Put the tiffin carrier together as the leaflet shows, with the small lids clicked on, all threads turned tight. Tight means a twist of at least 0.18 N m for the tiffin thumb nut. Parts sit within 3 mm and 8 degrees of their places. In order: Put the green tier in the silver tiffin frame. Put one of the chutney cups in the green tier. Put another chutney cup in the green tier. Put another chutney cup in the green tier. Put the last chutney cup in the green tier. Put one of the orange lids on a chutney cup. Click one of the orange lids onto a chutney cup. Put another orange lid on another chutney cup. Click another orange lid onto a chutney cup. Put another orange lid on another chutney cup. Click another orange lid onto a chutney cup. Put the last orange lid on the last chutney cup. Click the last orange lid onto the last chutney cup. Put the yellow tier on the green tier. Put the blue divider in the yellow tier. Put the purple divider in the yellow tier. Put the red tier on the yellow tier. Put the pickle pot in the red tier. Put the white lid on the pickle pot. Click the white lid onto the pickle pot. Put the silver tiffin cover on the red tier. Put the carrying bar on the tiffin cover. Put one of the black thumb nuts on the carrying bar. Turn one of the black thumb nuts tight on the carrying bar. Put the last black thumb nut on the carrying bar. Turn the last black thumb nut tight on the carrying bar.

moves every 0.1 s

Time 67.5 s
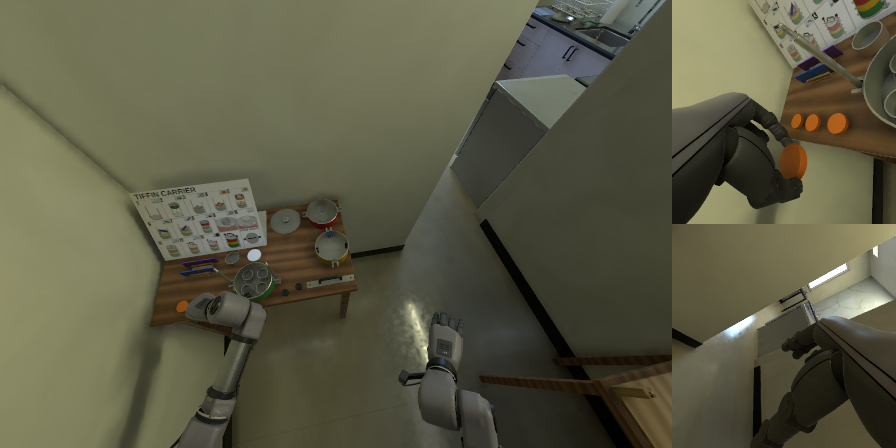C557 R577684276545588517517473595096t515488623i526605624m505606625r484606622l460602603e563648162 L406689290474593473585508448022t514480624i522431626m505455563r488457556l472460550e433656210 E512558

L537503547t503489498i499511497
L525512551t503491499i499509498
L514521550t503489498i499511497
L505529537t502487498i499513497
L500530520t502485497i499514496
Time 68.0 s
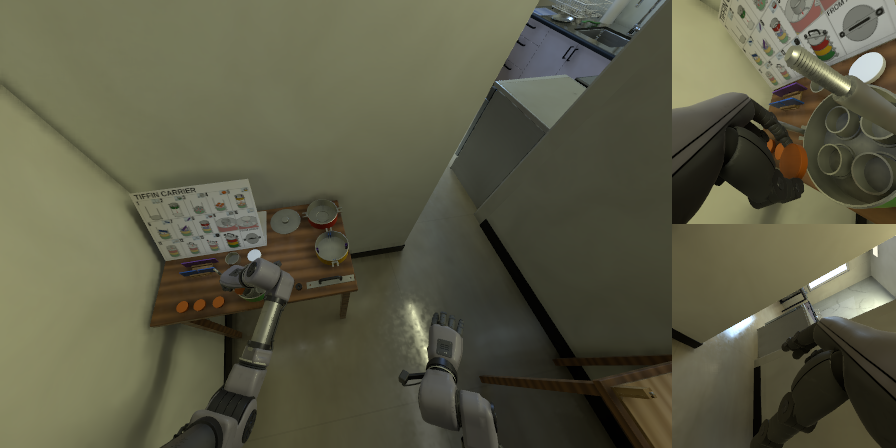C557 R577684276544588517517473595096t515488623i526605624m505606625r484606622l460602603e563648162 L417696314474592472585508448022t515481624i522431626m505455563r488457556l472460550e446656233 E512558

L499520506t502483496i499516495
L499509501
Lt503486498i499513497
Lt503492499i500508498
Lt503493499i500506498
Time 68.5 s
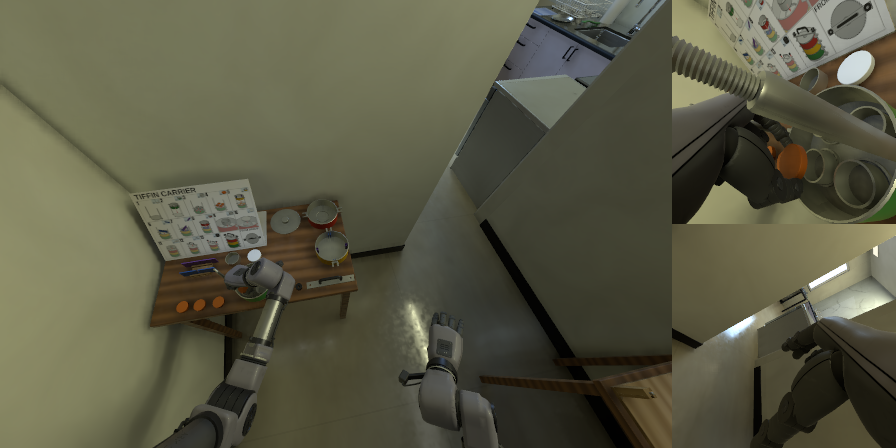C557 R577684276544588517517473595096t515488623i526605624m505606625r484606622l460602603e563648162 L417702316474593472585508448022t514480624i522431625m505455563r488457556l472460550e446656235 E512558

Lt502493499l500500501
Lt501493499
L499500500i499507499r500500501
hold
hold
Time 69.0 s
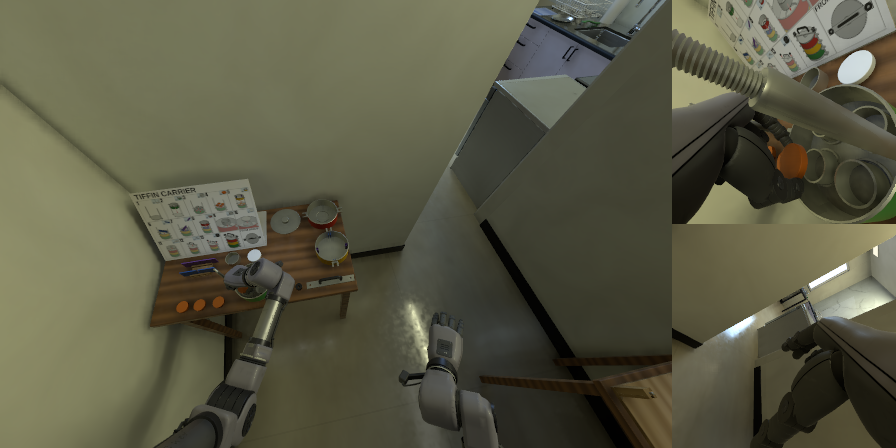C557 R577684276544588517517473595096t515488623i526605624m505606625r484606622l460602603e563648162 L417702316474593472585508448023t515481624i523430625m505455563r488457556l472460551e445656234 E512558

hold
L500507500
L500515500
L500517500
L500513501
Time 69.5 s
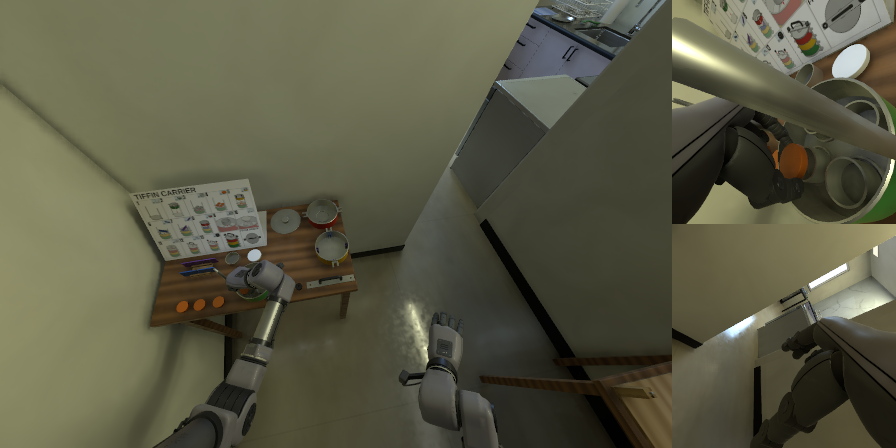C557 R577684276544588517517473595096t515488623i526605624m505606625r484606622l460602603e563648162 L417706316474593472585508448023t515481624i523430626m505455563r488457557l472460551e445656235 E512558

L500509501
L500505500
L500502500
hold
hold
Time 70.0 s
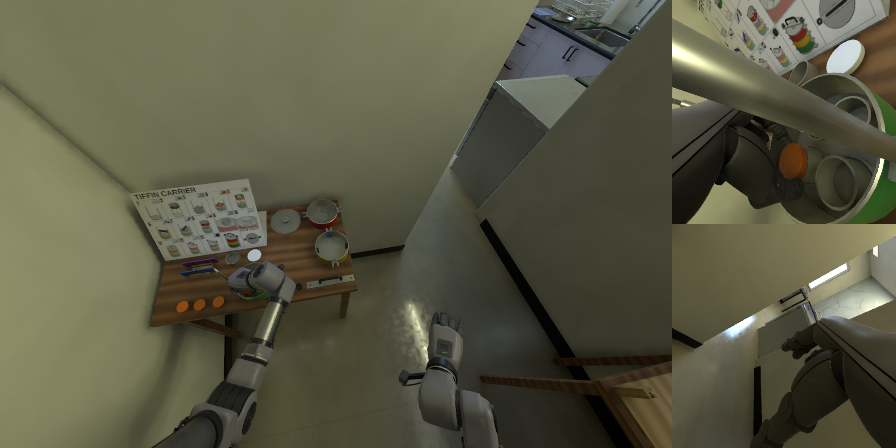C557 R577684276544588517517473595096t515488623i526605624m505606625r484606622l460602603e563648162 L417709316474593472585508448023t515481624i523430626m505455563r488457557l472460551e445656235 E512558

hold
Lt500497499i500504499
L500499500t500501500i500501500
Li500499500
L500497500
L500492500t500501500i500499500
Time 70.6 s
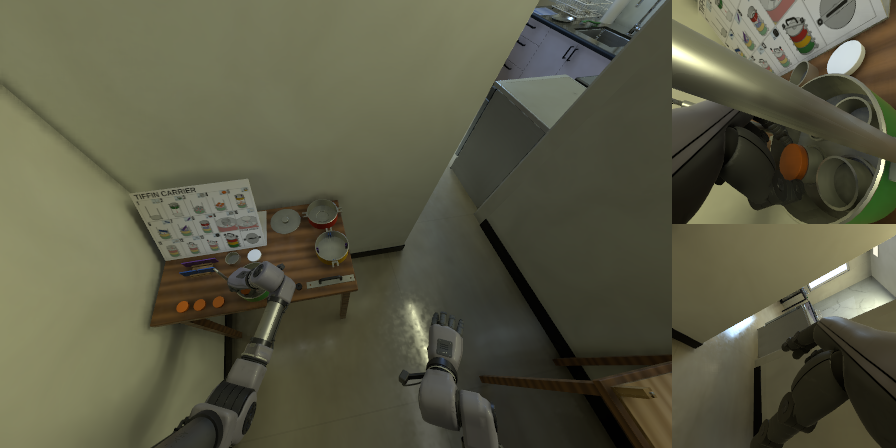C557 R577684276544588517517473595096t515488623i526605624m505606625r484606622l460602603e563648162 L417709316474593472585508448025t514482624i523429626m505455563r488457557l472460551e445656235 E512558

L500487500i500499500
L500490500t500502500i500498500
Lt500501500i500497500m500501503r500501502l500501502
Lt500499500m500500506r500501505l500501504
Lt501498500m500500506r500502506l500501504
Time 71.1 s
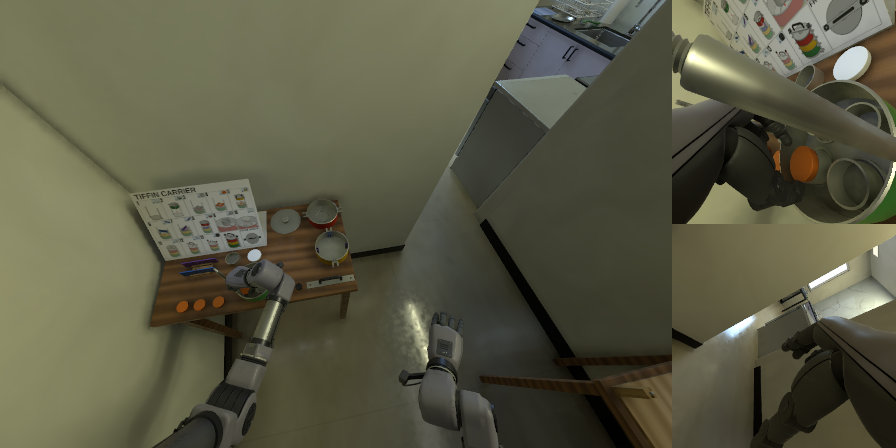C557 R577684276544588517517473595096t515488623i526605624m505606625r484606622l460602603e563648162 L417705316475593472585508448028t514484624i523426626m505456565r488458558l472461553e445656235 E512558

Lt501498500i500502500m500501508r500502507l500502506
Lt500495500i499506500m500501506
Lt500492500i499509500
L499501500t500490500i499510500
Lt500490500i499506500
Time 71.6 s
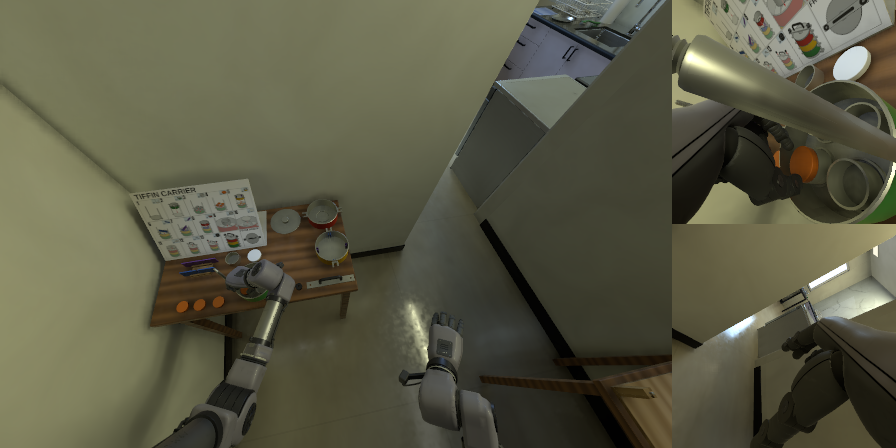C557 R577684276544588517517473595096t515488623i526605624m505606625r484606622l460602603e563648162 L417705316475593472585508448014t515475624i522435626m505457574r489460566l473463559e445656235 E512558

Lt500495500i499505500
Lt501488497i499515495m500500499r500500499l500500499
Lt500501500i500502500m500499500r500499500l500499500
Lt500500501m500500501r500500501
L500501500t501489497i499510496m500500499r500500499l500500499
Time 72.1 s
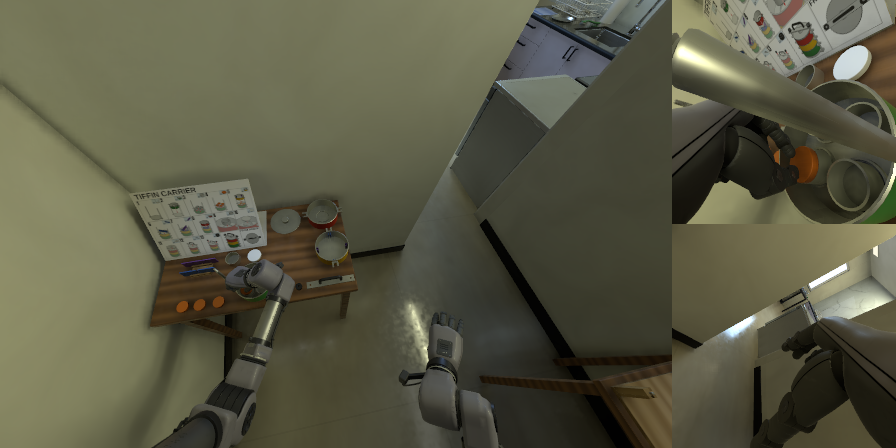C557 R577684276544588517517473595096t515488623i526605624m505606625r484606622l460602603e563648162 L416705316474593472585508448004t515468624i521442625m505456574r489460566l473462559e445656235 E512558

Lt504468486i498530483m500500497r500500497l500500497
L501506499t500503501i501495501m500500501r500500501l500500501
L501510497499500500500m500500502r500500502l500500502
L500512495i501489504
L500515493498500499500t501508502i501490504
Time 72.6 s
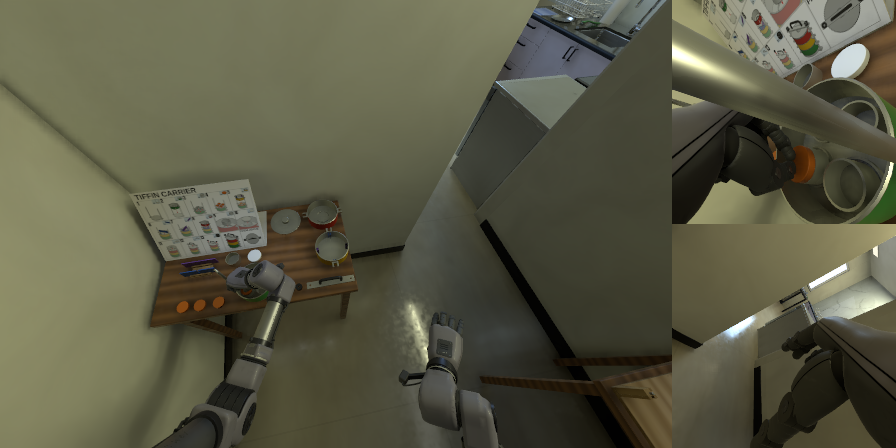C557 R577684276544588517517473595096t515488623i526605624m505606625r484606622l460602603e563648162 L416706316474593473585508448000t514461623i521448622m505456575r489460566l473462560e445656235 E512558

L501516491t501508502i501489504
Lt501509503i501487505
Lt502510503i501485505
Lt502511503i501483505
L501514492t503514503i502480505
L501507495499500499500t503519503i502474505
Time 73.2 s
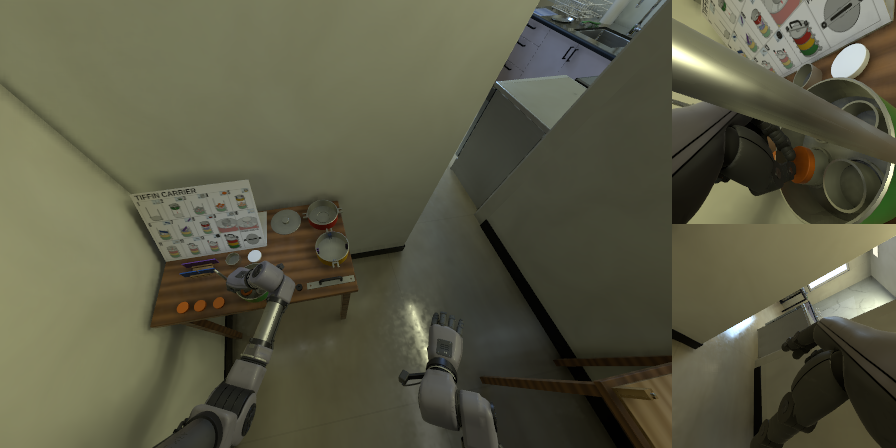C557 R577684276544588517517473595096t515488623i526605624m505606625r484606622l460602603e563648162 L416707316474593472585508448000t514462623i521447623m505456575r489460566l473462560e445656234 E512558

L500500499t503525503i503468504
L499497500500500500500t503530501i503464502
L499494501t504527499i502483499
L500483500t500511499i500501499
L500474499501500499500t498497500i499508500
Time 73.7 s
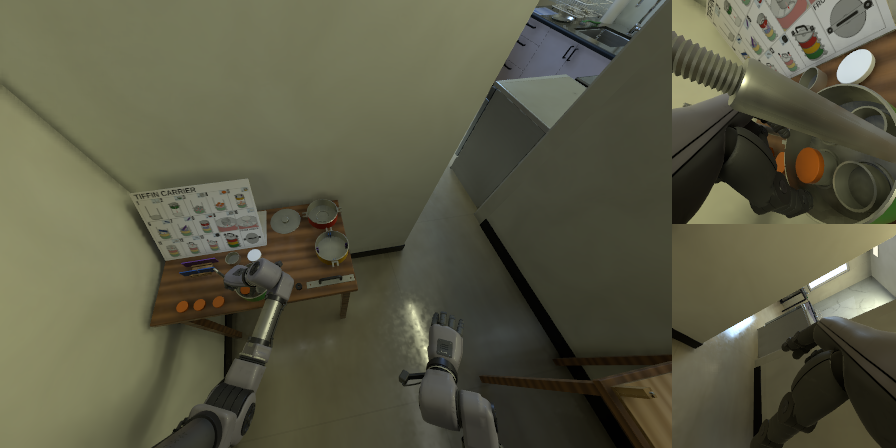C557 R577684276544588517517473595096t515488623i526605624m505606625r484606622l460602603e563648162 L416701316475593473585508448044t517495624i524416626m505456575r489460566l473462560e445656235 E512558

L503474491507500494500t497491500i499507500
L505479482514500488500i500504500
L502487474518500484500t499496500
L496492474521500482500t500498500
L487498477522500482500
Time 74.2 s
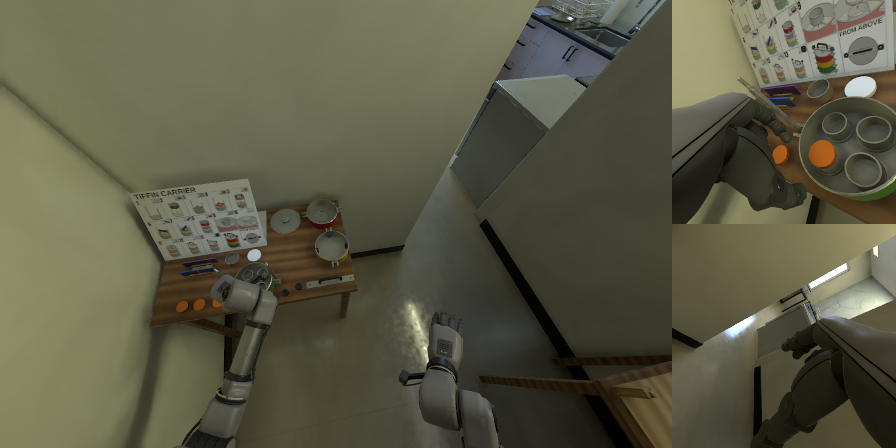C557 R577684276544588517517473595096t515488623i526605624m505606625r484606622l460602603e563648162 L418694308495600497586503449033t515487624i523421626m505456575r489460566l473462560e438657216 E512558

L479504481523500482500
L469511487521500483500
L461517493519500484500
L455523500511500490500
L453529505
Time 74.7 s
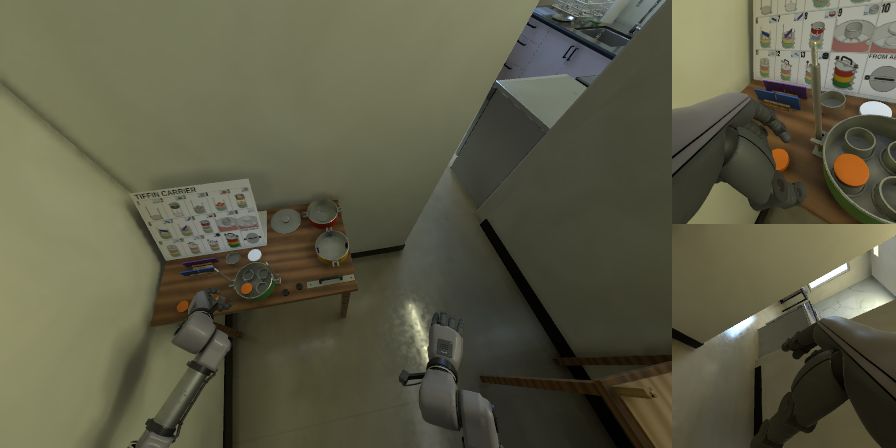C557 R577684276544588517517473595096t515488623i526605624m505606625r484606622l460602603e563648162 L400701304522593530586497449032t515486624i523421626m505456575r489460566l473462560e403644195 E512558

L458528506501500499500
L467522503
L481512500
hold
hold
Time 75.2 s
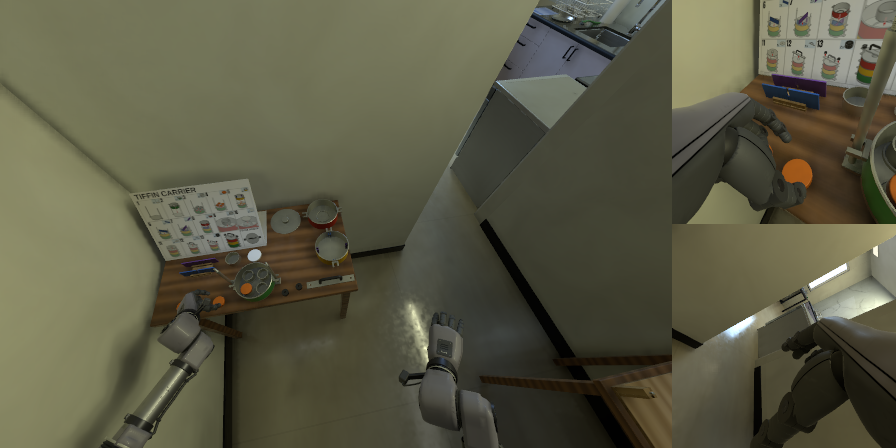C557 R577684276544588517517473595096t515488623i526605624m505606625r484606622l460602603e563648162 L389709305522592531586496449032t515486624i523421626m505456575r489460566l473462560e393639199 E512558

hold
L500512500
L500522501
L501524500
L501518500
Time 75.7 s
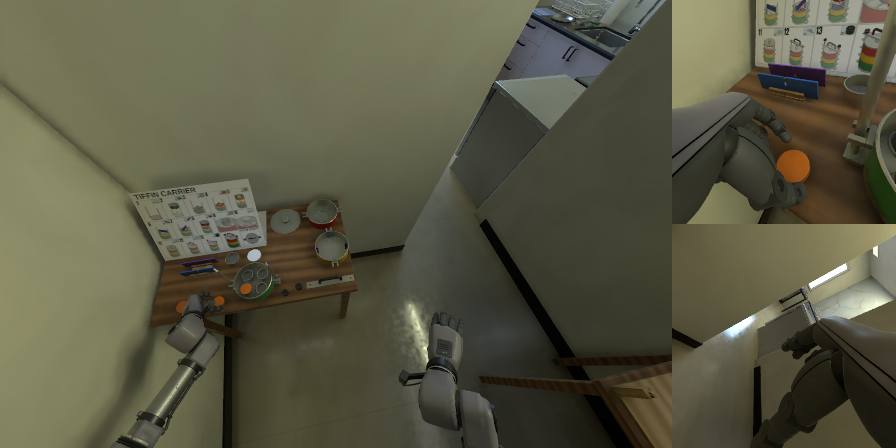C557 R577684276544588517517473595096t515488623i526605624m505606625r484606622l460602603e563648162 L389715305522592531586496449032t515486624i523421626m505456575r489460566l473462560e398642200 E512558

L500513500
L500508500
L500504500
hold
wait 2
Lt500497500i500504500
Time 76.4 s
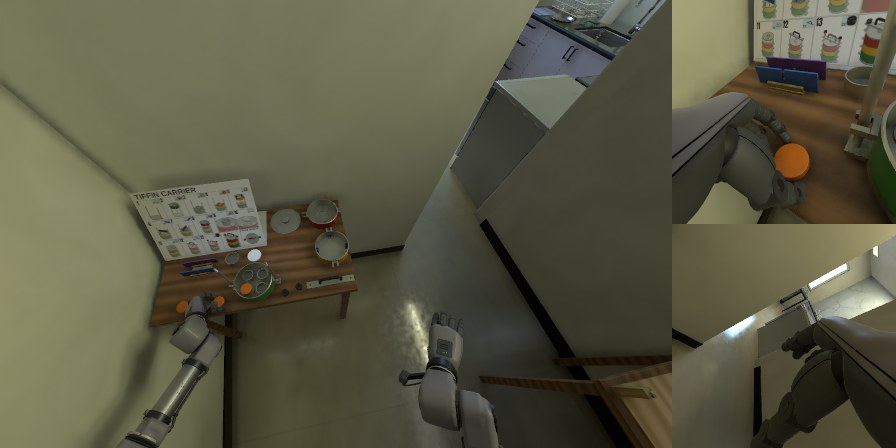C557 R577684276544588517517473595096t515488623i526605624m505606625r484606622l460602603e563648162 L389719305522593531586497449032t515486624i523421626m505456575r489460566l473462560e400644201 E512558

Lt500496500i500505500
Lt500496500i500506500
Lt500496500i500506500
Lt500496500i500506500
Lt500496500i500506500
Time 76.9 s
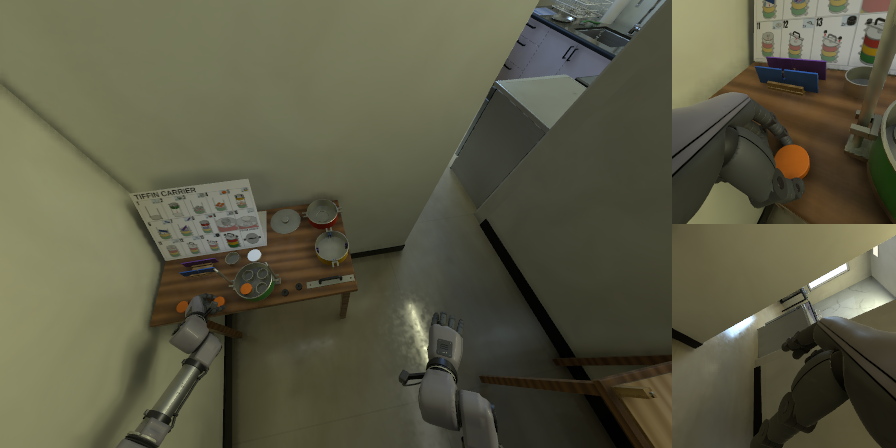C557 R577684276544588517517473595096t515488623i526605624m505606625r484606622l460602603e563648162 L389719305522593531586497449023t515481624i523429626m505456575r489460566l473462560e400644201 E512558

Lt500495499i499507498m500500499r500500499l500500499
Lt501488498i499512496m500500497r500500497l500500497
Lt502482496i499517494
Li499516495m500500497r500500497l500500498
L500498500t503482496i499516496m500500497r500500497l500500498
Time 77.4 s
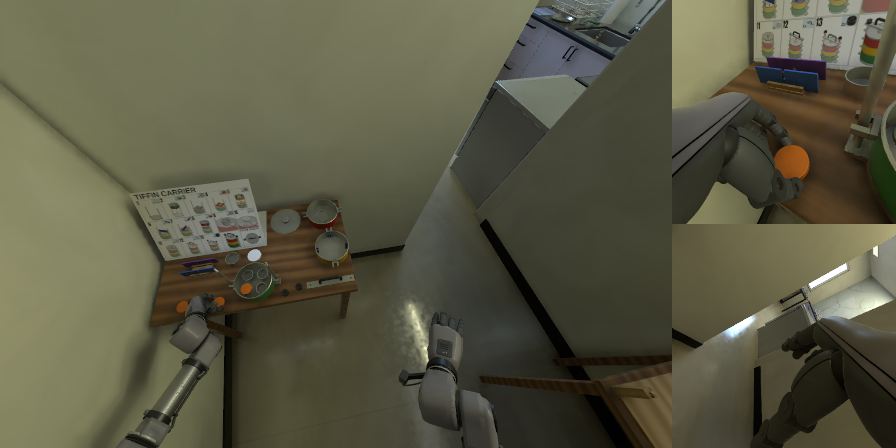C557 R577684276544588517517473595096t515488623i526605624m505606625r484606622l460602603e563648162 L389719305522593531586497449021t514480624i522431625m505456571r489460563l473462556e400644201 E512558

L500495500m500500497r500500497l500500498
L501489499m500500497r500500497l500500498
L503483498
L510475496i499518495m500500497r500499497l500499498
L521468493
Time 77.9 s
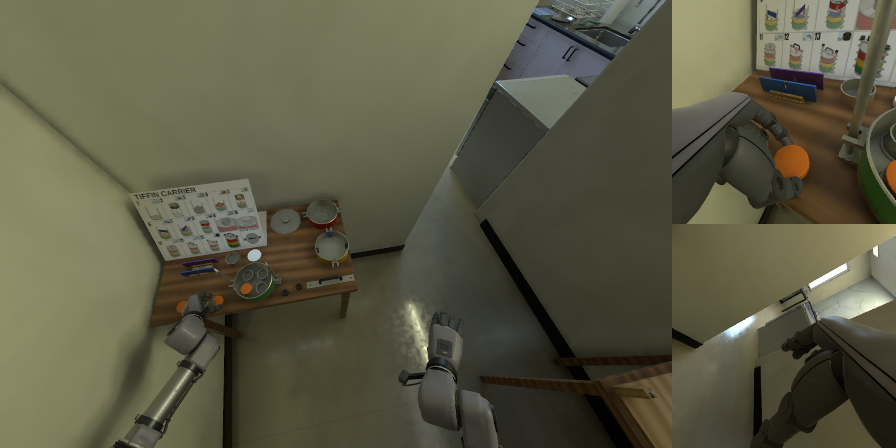C557 R577684276544588517517473595096t515488623i526605624m505606625r484606622l460602603e563648162 L392710304522593531586497449021t514479624i522431626m505456566r488459558l473462553e397642198 E512558

L533465491m500500497r500499498l500499498
L542466492
L548471499m500499498r500499499l500499498
L550477510500500500500
L547486523
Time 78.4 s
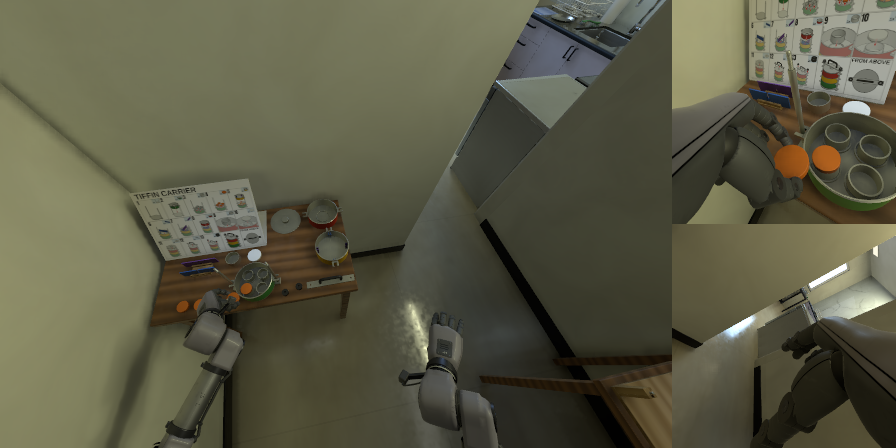C557 R577684276544588517517473595096t515488623i526605624m505606625r484606622l460602603e563648162 L414695304522593531586497449021t514480624i522431626m505455563r488458556l472460551e413648194 E512558

L542494536
L532503546
L523510550
L515515545
L509518535
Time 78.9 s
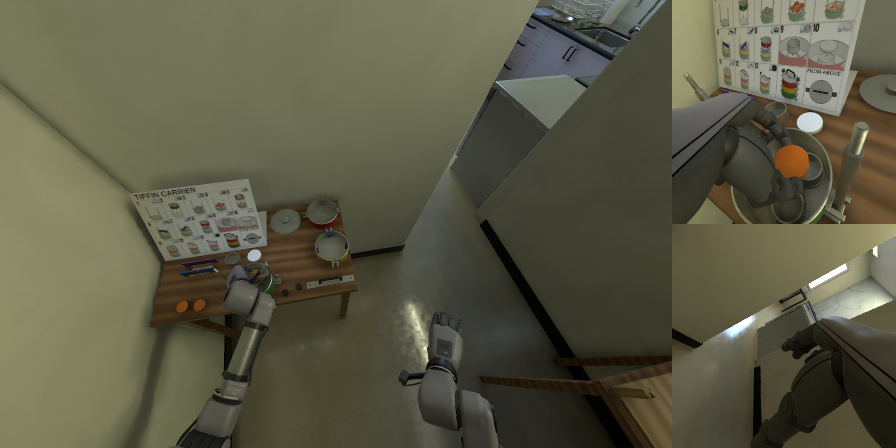C557 R577684276544588517517473595096t515488623i526605624m505606625r484606622l460602603e563648162 L428699327522593531586497449021t514479624i522431626m505455563r488458556l472460551e435657215 E512558

L504515521
L500508508
hold
hold
hold
L500508500
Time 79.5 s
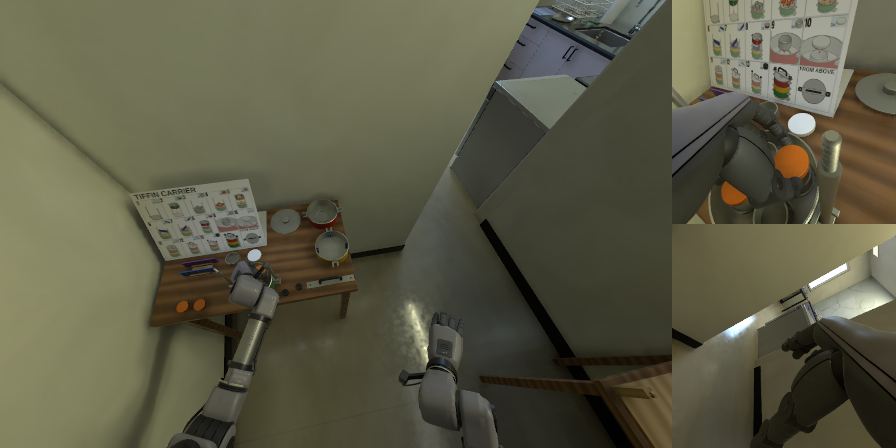C557 R577684276544588517517473595096t515488623i526605624m505606625r484606622l460602603e563648162 L428702331522593531586497449021t514480624i522431626m505455563r488458556l472460551e437657221 E512558

L500516500
L500517500
L500512500
L500508501
L500505500
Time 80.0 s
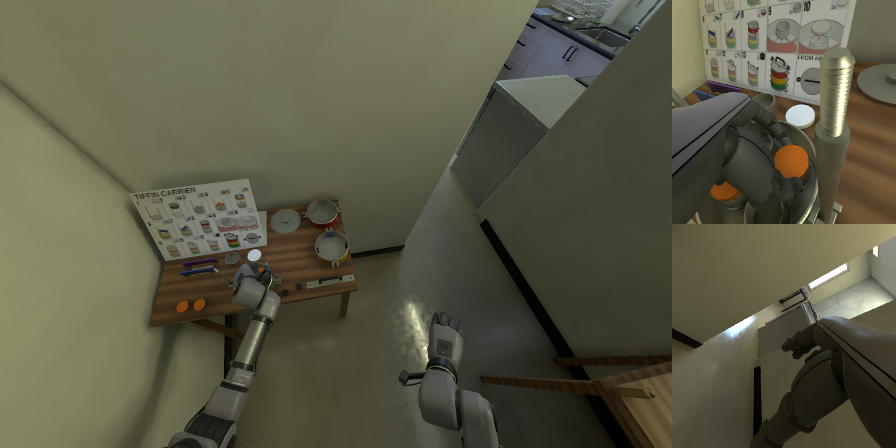C557 R577684276544588517517473595096t515488623i526605624m505606625r484606622l460602603e563648162 L428709331522593531586497449021t514479624i522431626m505455563r488458556l472460551e437657222 E512558

L500502500
Lt504483497m500500499r500499499
hold
hold
L500500500t502491499i499509498
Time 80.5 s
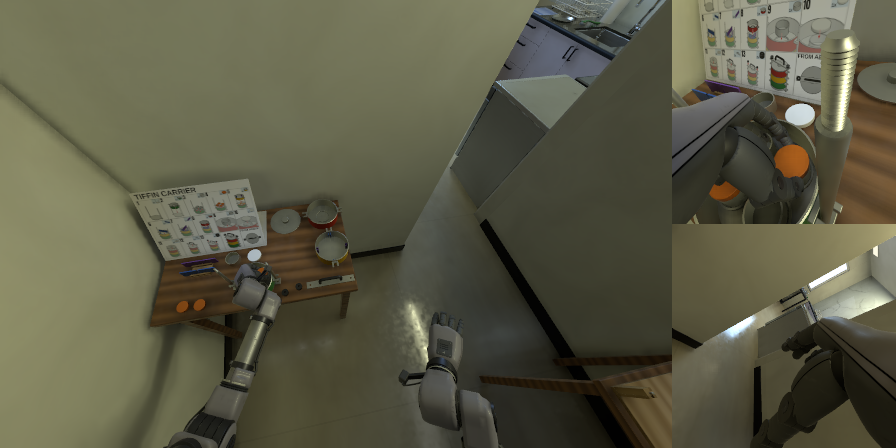C557 R577684276544588517517473595096t515488623i526605624m505606625r484606622l460602603e563648162 L428710331522593531586497449022t515480624i522431626m505455562r488457555l472460551e437657222 E512558

Lt499500500i500500501m500500501r500501501
L500499500t499500500i500499500
L500497500t499500500
L500492500t500501499i500500499
L500487500t500501500i500499500
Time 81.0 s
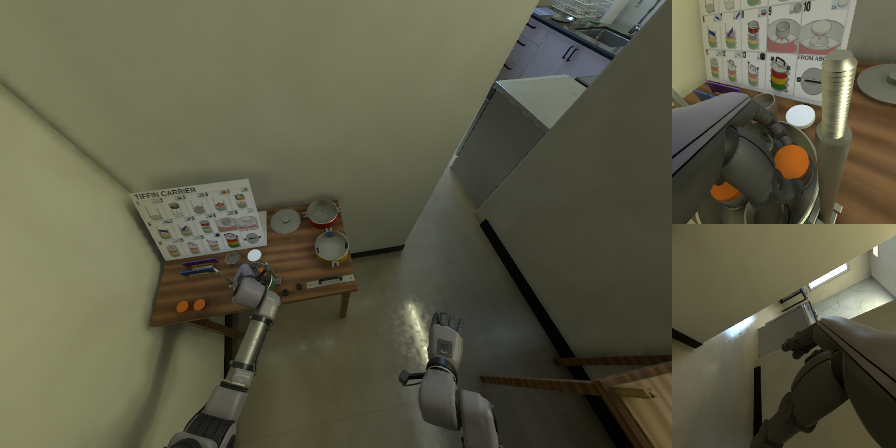C557 R577684276544588517517473595096t515488623i526605624m505606625r484606622l460602603e563648162 L428709331522593531586497449024t514481624i523428626m505455563r488458556l472460551e437657221 E512558

L500490500t500503500i500497500
Li500498500
Lt501501500i500497500m500501504r500501503l500501503
Lt501499500i500499500m500500506r500501505l501502505
Lt501497500i500503500m500501510r500502509l501502508
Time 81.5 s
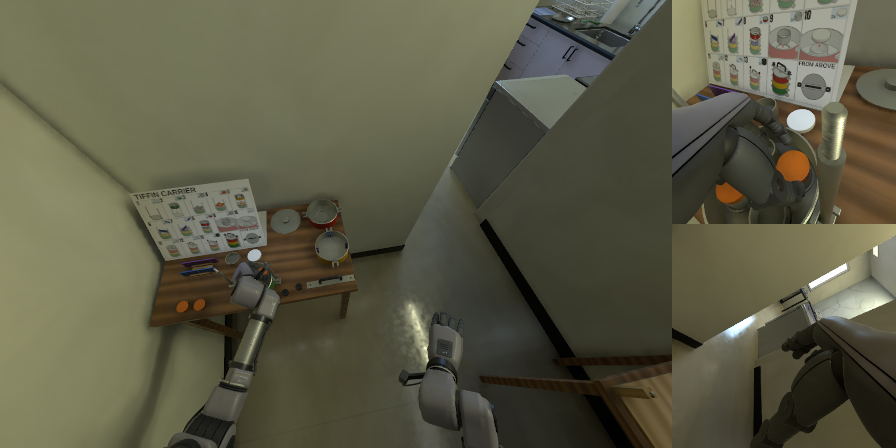C557 R577684276544588517517473595096t515488623i526605624m505606625r484606622l460602603e563648162 L428705331522593531586497449028t515484624i523425626m505456567r488459559l473462554e437657221 E512558

Lt500494500i499507500
L499500500t500491500i499509500
Lt500490500i499510500
Lt500489500i499506500
Lt500499500i500503499
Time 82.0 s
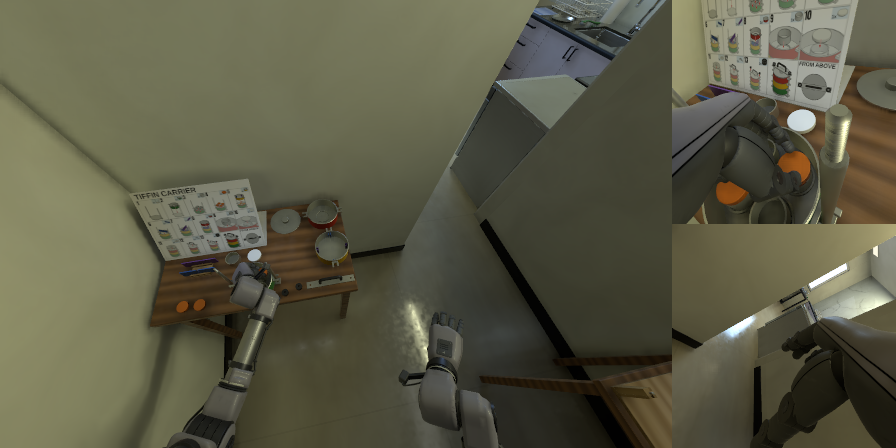C557 R577684276544588517517473595096t515488623i526605624m505606625r484606622l460602603e563648162 L428705331522593531586497449009t515471624i522437626m505457574r489460566l473463559e436657221 E512558

Lt502486496i499517494m500500498r500500499l500500499
L500501500t501500500i500502500m500499500r500499500l500500501
Lt500499501m500500501r500500501l500500501
Lt501487496i499510496m500500499r500500499l500500499
L500501500t499501501i500498501m500501500r500501500l500500499
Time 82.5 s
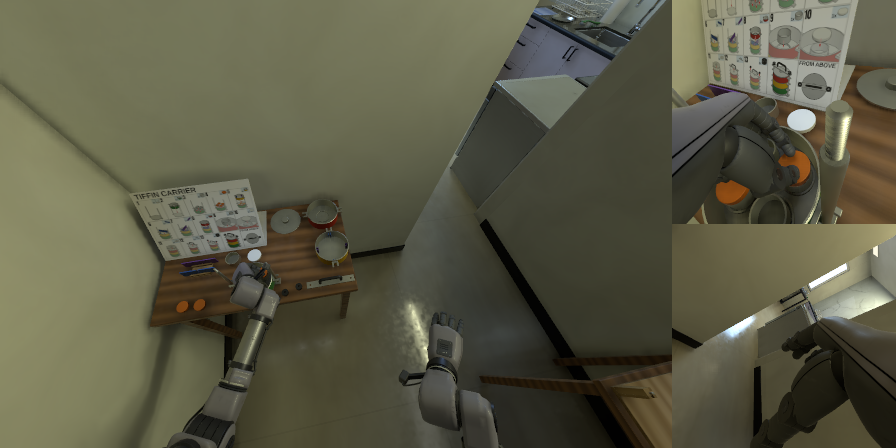C557 R577684276544588517517473595096t515488623i526605624m505606625r484606622l460602603e563648162 L428706331522593531586497449000t516464623i521445624m505456574r489460566l473463560e436657221 E512558

L500506499t499504501
L501511498m500500501r500500501l500500501
L501515496499500500500
L502519493497500500500i500497500
L502519493t499504501i500497500
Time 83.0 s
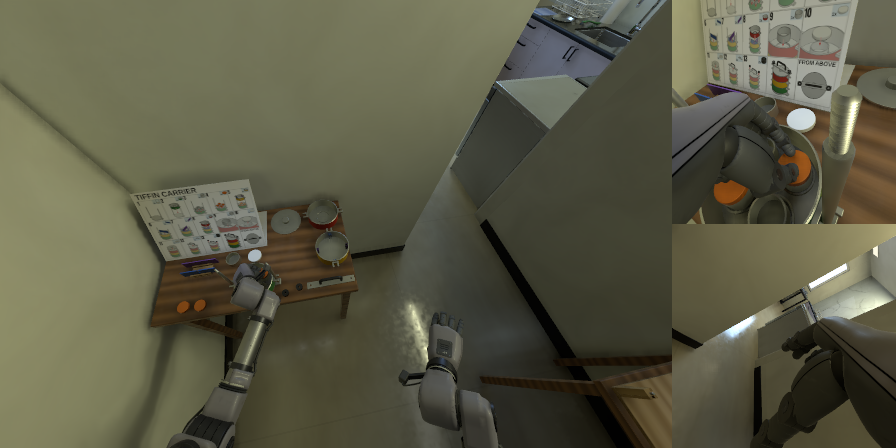C557 R577684276544588517517473595096t515488623i526605624m505606625r484606622l460602603e563648162 L427707331522592531586497448000t516465623i521442625m505457574r489460566l473463560e437657221 E512558

Lt498505502
Lt498504502i500499500
Lt499492498i499511496m500500498r500500498l500500498
L502517494t500488496i499516494m500500497r500500497
L501509497499500501500t499496499i500506498m500500498r500500498
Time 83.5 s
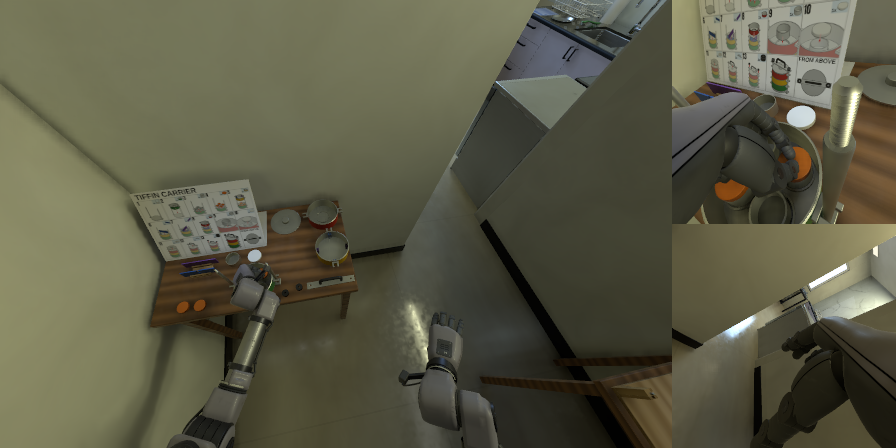C557 R577684276544588517517473595096t515488623i526605624m505606625r484606622l460602603e563648162 L428707330523593530585496448000t518462622i521447623m505457573r489460565l473463559e437657220 E512558

L498499502501500501500t496514502i501484503m500500501r500500501l500500501
L497495503t496524503i502474503m500500502r500500502
L499491502t497525502i502477502m500500502
L501482501t499515501l500500501
L500474497t500505500
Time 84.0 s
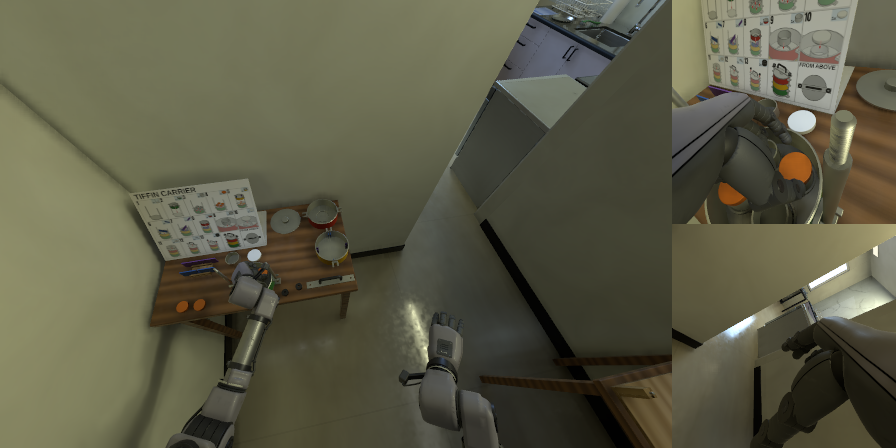C557 R577684276544588517517473595096t515488623i526605624m505606625r484606622l460602603e563648162 L427703331522593531586497448030t515485624i523423625m505457574r489460566l473463559e436657221 E512558

L496473480
L491479462
L483489451
L475496450
L466501454499501501500
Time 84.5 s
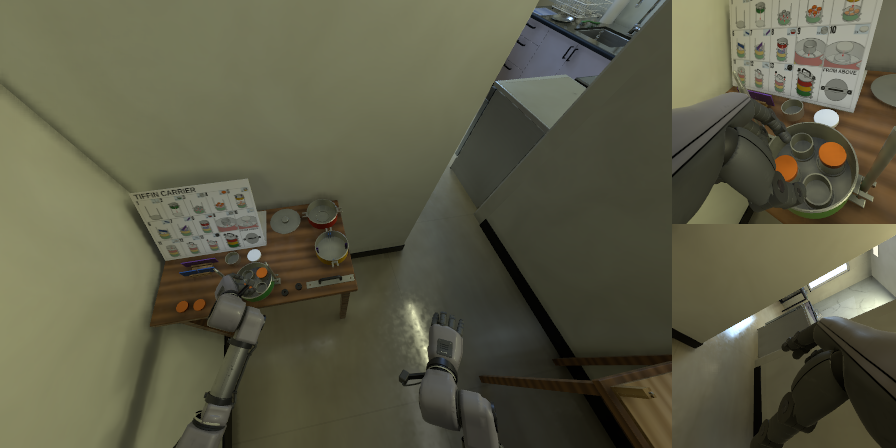C557 R577684276544588517517473595096t515488623i526605624m505606625r484606622l460602603e563648162 L421694312522593531586497448032t515486624i523422625m505457574r489460566l473463560e427654202 E512558

L460504461498502502500
L453508470497504503500
L448511480496505503500
L446514493496505503500
L447516503496504503500
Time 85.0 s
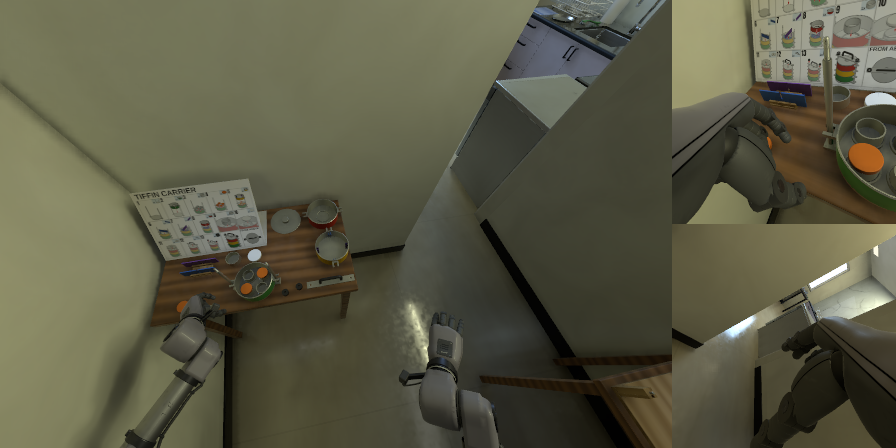C557 R577684276544588517517473595096t515488623i526605624m505606625r484606622l460602603e563648162 L397699298520595525582498443032t515486624i523422625m505457574r489460566l473463560e393637193 E512558

L447520511496505504500
L451521514496506505500
L459518510496505505500
L467513504497504504500
L481506500498503502500
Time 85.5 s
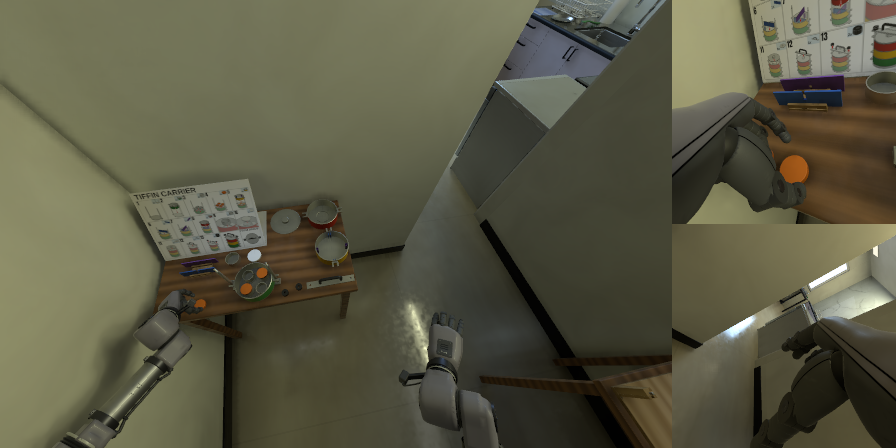C557 R577684276544588517517473595096t515488623i526605624m505606625r484606622l460602603e563648162 L373708302515598516577499436032t515486624i523422625m505457574r489460566l473463560e380629203 E512558

L493502499
hold
hold
hold
hold
L500511500
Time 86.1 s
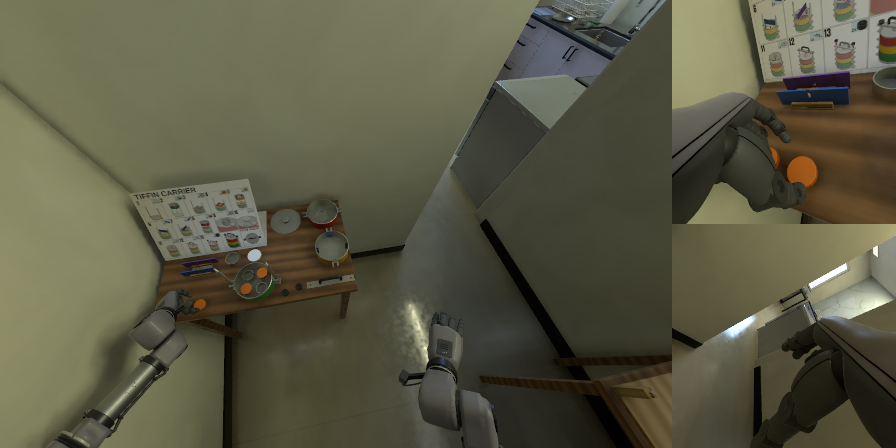C557 R577684276544588517517473595096t515488623i526605624m505606625r484606622l460602603e563648162 L372709302515598515576499435032t515486624i523422625m505457574r489460566l473463560e380628203 E512558

L500521500
L501524500
L501518501500500501500
L500513500
L500508500
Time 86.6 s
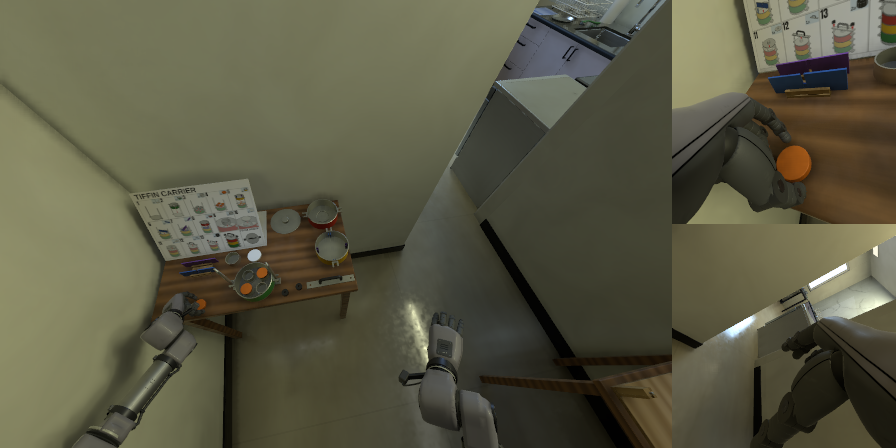C557 R577684276544588517517473595096t515488623i526605624m505606625r484606622l460602603e563648162 L372718302514598515576499435032t515486624i523422625m505457574r489460566l473463560e388636204 E512558

L500504500
hold
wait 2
Lt500498500i500501500
Lt500495500i500504500
hold
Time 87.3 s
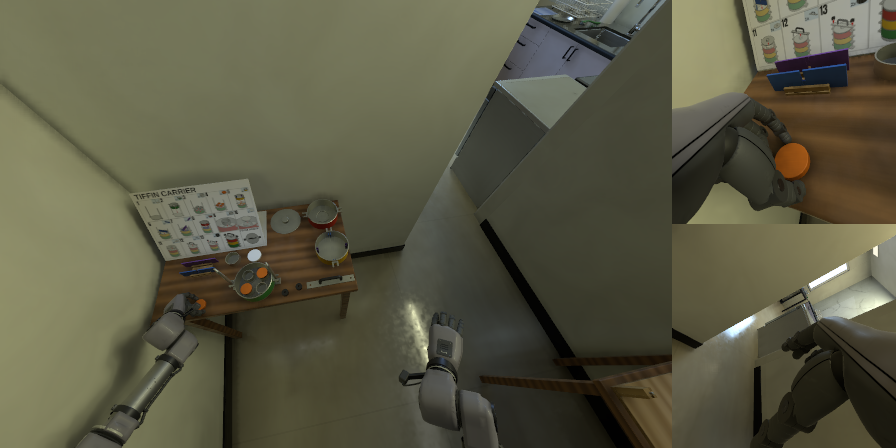C557 R577684276544588517517473595096t515488623i526605624m505606625r484606622l460602603e563648162 L372719302514598515576499435027t515483624i523424625m505457574r489460566l473463560e388637205 E512558

Lt500496500i500504500
Lt500496500i500504500
Li500504500
Lt500497500i500504500
Lt500496499i499504499l500500499
Lt501489498i499510498m500500497r500500497l500500498
Lt502483496i499515496l500500497
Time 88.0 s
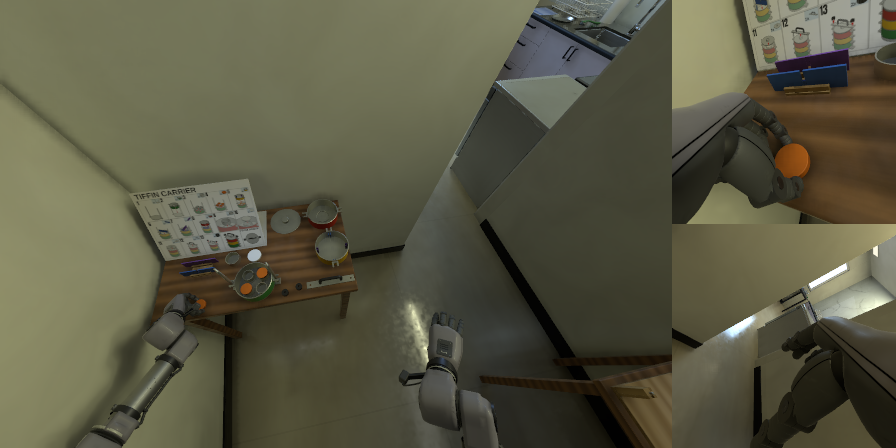C557 R577684276544588517517473595096t515488623i526605624m505606625r484606622l460602603e563648162 L372719302514598515576499435022t515479624i523428625m505457574r489460566l473463559e388637205 E512558

Lt502484497m500500497r500500497
L500497500t502483497i499516496m500500497r500500497l500500498
L501493500m500500497l500500498
L503485499m500500497r500500497l500500498
L509479497m500500497r500499497l500500498
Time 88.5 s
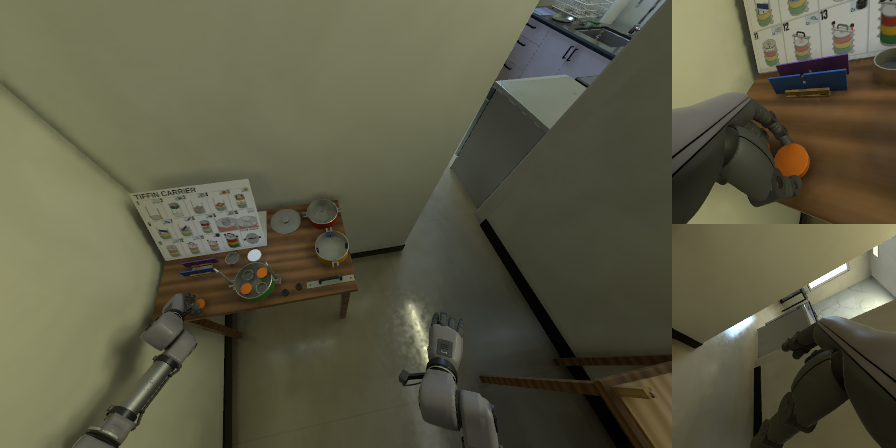C557 R577684276544588517517473595096t515488623i526605624m505606625r484606622l460602603e563648162 L372716302514598515576499435020t514478624i523429625m505456568r489460560l473463555e386635204 E512558

L522474494
L536472493500503500500i499517496m500500497r500499498l500499498
L548474494500513500500
L554477496500522500500
L556480500500527499500t504484496m500499498r500499499l500499499
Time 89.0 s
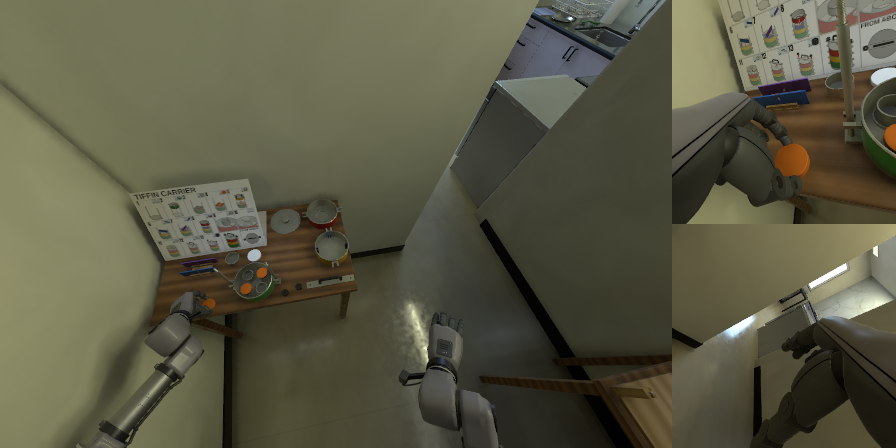C557 R577684276544588517517473595096t515488623i526605624m505606625r484606622l460602603e563648162 L391703299515598513565500424020t514478624i523429625m505456564r488459557l473462553e385632197 E512558

L558481505500529499500
L556482511500530500500
L554483515500531500500r500499499l500499499
L547486520500531499500
L540489524500531499500
